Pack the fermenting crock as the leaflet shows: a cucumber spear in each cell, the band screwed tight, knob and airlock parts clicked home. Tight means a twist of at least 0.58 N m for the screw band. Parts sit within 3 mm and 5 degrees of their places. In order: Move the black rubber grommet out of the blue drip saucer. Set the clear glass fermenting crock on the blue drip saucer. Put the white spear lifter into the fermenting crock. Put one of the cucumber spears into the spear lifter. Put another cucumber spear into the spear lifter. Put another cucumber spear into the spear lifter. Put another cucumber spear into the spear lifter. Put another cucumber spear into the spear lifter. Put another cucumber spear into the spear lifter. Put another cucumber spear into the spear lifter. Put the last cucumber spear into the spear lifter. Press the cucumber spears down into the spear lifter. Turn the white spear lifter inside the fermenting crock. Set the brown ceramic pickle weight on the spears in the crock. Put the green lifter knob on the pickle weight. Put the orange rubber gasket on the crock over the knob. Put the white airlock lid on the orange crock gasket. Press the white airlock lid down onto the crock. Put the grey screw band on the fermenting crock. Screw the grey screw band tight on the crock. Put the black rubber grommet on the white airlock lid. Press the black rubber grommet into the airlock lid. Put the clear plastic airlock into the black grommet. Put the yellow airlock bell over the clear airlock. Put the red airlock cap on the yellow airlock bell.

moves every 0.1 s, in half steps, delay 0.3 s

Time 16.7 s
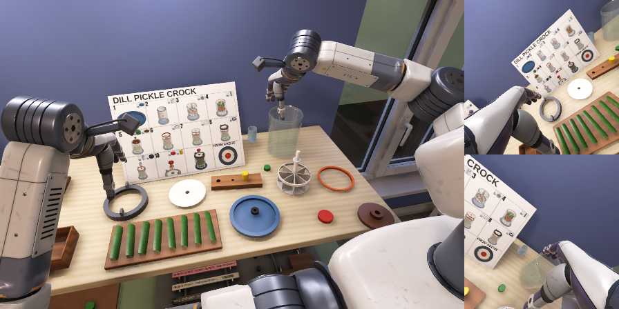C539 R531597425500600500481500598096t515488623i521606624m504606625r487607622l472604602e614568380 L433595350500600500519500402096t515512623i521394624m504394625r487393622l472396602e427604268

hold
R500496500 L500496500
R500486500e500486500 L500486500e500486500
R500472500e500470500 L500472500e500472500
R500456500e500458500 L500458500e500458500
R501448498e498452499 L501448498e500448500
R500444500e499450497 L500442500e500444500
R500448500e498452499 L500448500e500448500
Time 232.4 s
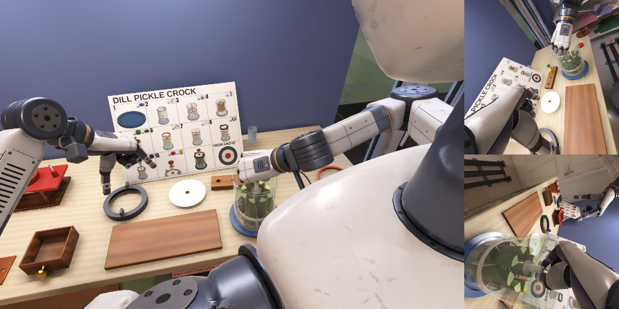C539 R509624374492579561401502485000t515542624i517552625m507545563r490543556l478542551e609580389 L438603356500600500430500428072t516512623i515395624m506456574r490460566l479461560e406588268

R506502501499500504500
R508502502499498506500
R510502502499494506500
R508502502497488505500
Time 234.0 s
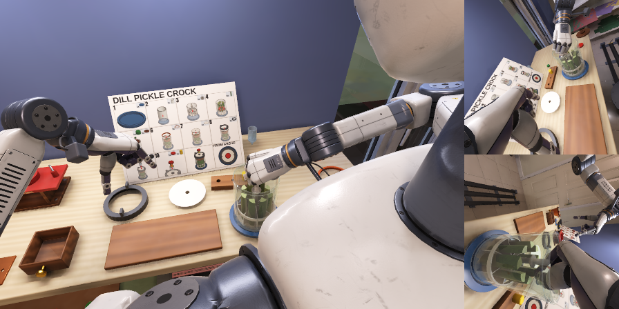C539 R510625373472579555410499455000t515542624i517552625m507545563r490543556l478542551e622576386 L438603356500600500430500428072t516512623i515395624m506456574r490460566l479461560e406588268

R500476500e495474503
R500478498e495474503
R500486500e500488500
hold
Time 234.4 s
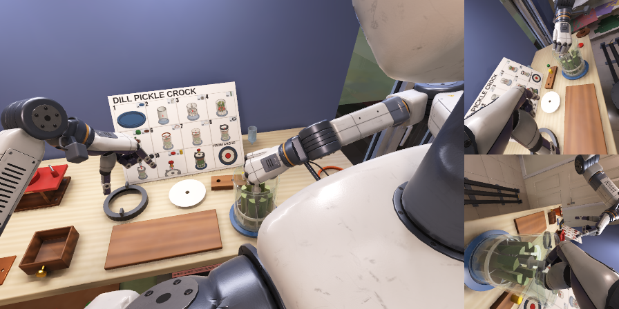C539 R510623373474579556410502456000t515542624i517552625m507545563r490543556l478542551e620574387 L438603356500600500430500428072t516512623i515395624m506456574r490460566l479461560e406588268

hold
hold
hold
hold
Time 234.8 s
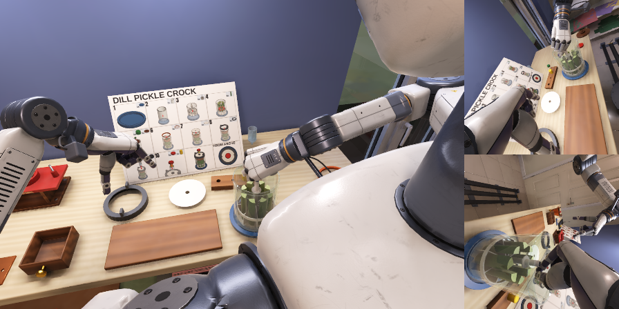C539 R510620373474579556410502456000t515542624i517552625m507545563r490543556l478542551e620571387 L438603356500600500430500428072t516512623i515395624m506456574r490460566l479461560e406588268

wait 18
R504502501500522500500
R510504502500546498500
R512502501500566500500
R514502501500574500500e418534517
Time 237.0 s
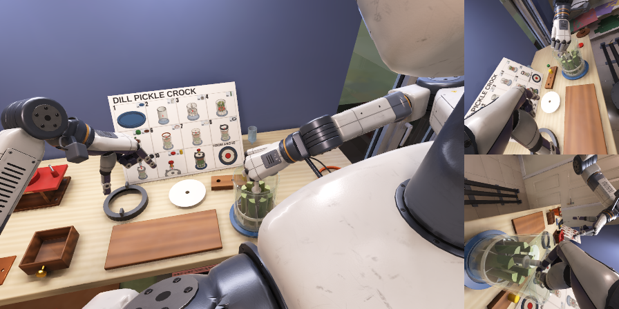C539 R510621373474579556410502456000t515542624i517552625m507545563r490543556l478542551e620571387 L438603356500600500430500428072t516512623i515395624m506456574r490460566l479461560e406588267

R515502499501572502500e412526515
R513502497502562500500e415524510
R509508496502538500500
R505514497500516498500
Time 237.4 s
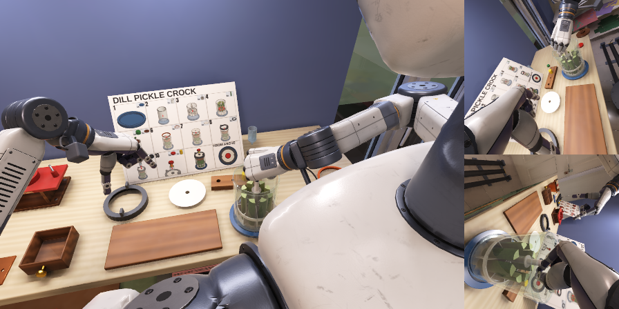C539 R513621373497579561400502493000t515542624i517552625m507545563r490543556l478542551e609578389 L438603356500600500430500428072t516512623i515395624m506456574r490460566l479461560e406588268

R502516500
R500514500
R500510500
R498506500
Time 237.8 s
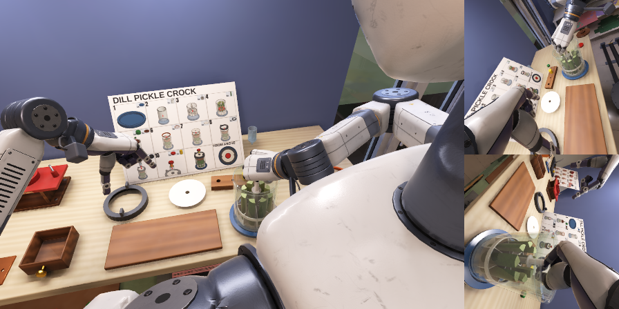C539 R516623373514579560402501521000t515542624i517552625m507545563r490543556l478542551e599582390 L438603356500600500430500428072t516512623i515395624m506456574r490460566l479461560e406588268

R496502501499500498500
R493502502498500493500
R493502504498502493500
R493502504498506493500
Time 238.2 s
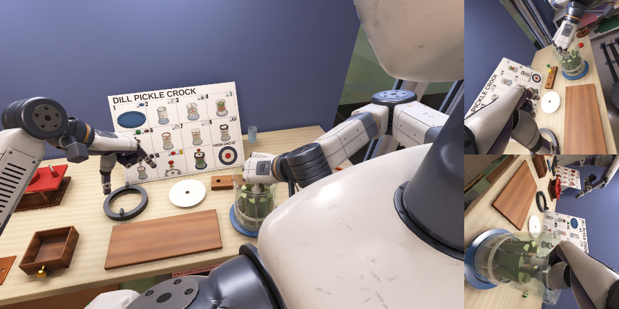C539 R516625373515579560402502521000t515542624i517552625m507545563r490543556l478542551e598583390 L438603356500600501430500428072t516512623i515395624m506456574r490460566l479461560e406588268

R495502503499510496500
R498502501499516498500
R498502500500520500500
R498502500500520500500
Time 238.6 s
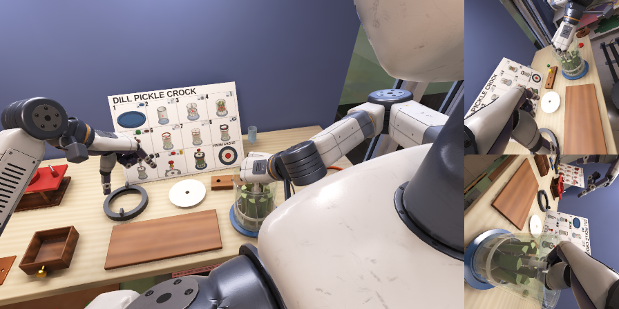C539 R514625373518579559403506523000t515542624i517552625m507545563r490543556l478542551e595583390 L438603356500600500430500428072t516512623i515395624m506456574r490460566l479461560e406588268

R498504500500514500500
R500504500501506502500
R507504498503500505500
R509502496502500507500
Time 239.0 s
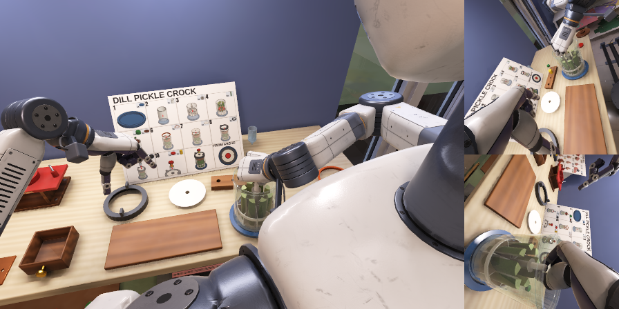C539 R514625373526579556406507534000t515542624i517552625m507545563r490543556l478542551e590584390 L438603356500600500430500428072t516512623i515395624m506456574r490460566l479461560e406588268

R509498496502500507500
R504492499
R500480500
R498474500e495480505
